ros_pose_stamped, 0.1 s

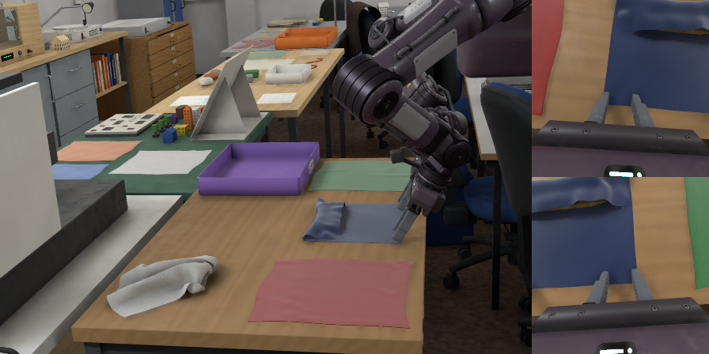R 257 -92 17, 50 0 -87, 0 -100 0, 37. L 258 97 17, 50 0 -87, 0 -100 0, 37. Base. Camera 183 1648 618, 21 -93 -29, -98 -20 -7
right_pose: {position: {x: 0.2567, y: -0.0920, z: 0.0166}, orientation: {x: 0.966, y: -0.001, z: 0.260, w: 0.001}}
right_gripper: {position: 0.0365}
left_pose: {position: {x: 0.2579, y: 0.0970, z: 0.0167}, orientation: {x: 0.966, y: -0.002, z: 0.258, w: 0.000}}
left_gripper: {position: 0.0367}
base: {forward: 0.0000, left: 0.0000, turn_left: 0.000}

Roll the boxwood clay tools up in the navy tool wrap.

right_pose: {position: {x: 0.2566, y: -0.0920, z: 0.0152}, orientation: {x: 0.966, y: -0.001, z: 0.259, w: 0.001}}
left_pose: {position: {x: 0.2578, y: 0.0971, z: 0.0153}, orientation: {x: 0.966, y: -0.002, z: 0.257, w: 0.000}}
